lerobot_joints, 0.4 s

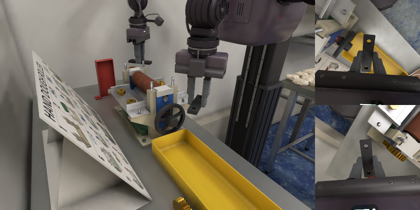R joints 128 49 -128 128 -69 14 33, 382 -202 179, 0 1 -100, 76 65 1, 23. L joints 124 42 -127 125 -66 13 24, 393 177 163, 0 0 -100, -60 80 0, 23. Torso joints 785. Base. Camera 696 527 391, -42 -78 -47, -88 48 -1
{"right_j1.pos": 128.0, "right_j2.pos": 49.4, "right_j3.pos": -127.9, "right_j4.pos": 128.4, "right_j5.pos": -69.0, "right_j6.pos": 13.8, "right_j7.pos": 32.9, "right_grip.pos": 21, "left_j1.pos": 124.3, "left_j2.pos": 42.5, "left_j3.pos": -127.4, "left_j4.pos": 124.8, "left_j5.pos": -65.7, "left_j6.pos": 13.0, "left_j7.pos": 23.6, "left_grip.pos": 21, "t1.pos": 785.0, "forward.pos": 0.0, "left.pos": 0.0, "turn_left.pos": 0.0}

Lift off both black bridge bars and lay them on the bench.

{"right_j1.pos": 118.9, "right_j2.pos": 61.6, "right_j3.pos": -130.7, "right_j4.pos": 131.3, "right_j5.pos": -70.0, "right_j6.pos": 0.7, "right_j7.pos": 54.3, "right_grip.pos": 12, "left_j1.pos": 114.0, "left_j2.pos": 58.9, "left_j3.pos": -128.3, "left_j4.pos": 127.3, "left_j5.pos": -69.2, "left_j6.pos": -0.7, "left_j7.pos": 39.3, "left_grip.pos": 12, "t1.pos": 785.5, "forward.pos": 0.0, "left.pos": -0.1, "turn_left.pos": 0.0}
